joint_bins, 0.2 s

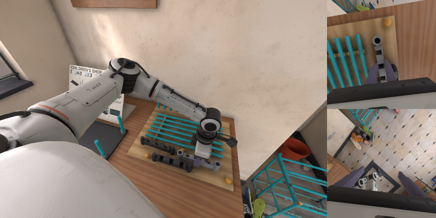R joints 29 107 -17 123 -70 93 -118, 300 -420 266, 0 0 -100, -57 -82 0, 128. L joints 89 29 -113 95 87 -67 -2, 454 126 28, 0 0 -100, -94 -35 0, 22. Torso joints 395. Base. Head 40 40. Camera 135 55 574, 59 49 -64, 64 -77 0

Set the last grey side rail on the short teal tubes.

128 128 128 128 128 128 128 255 136 133 134 135 134 119 138 0 128 128 128 128 128 128
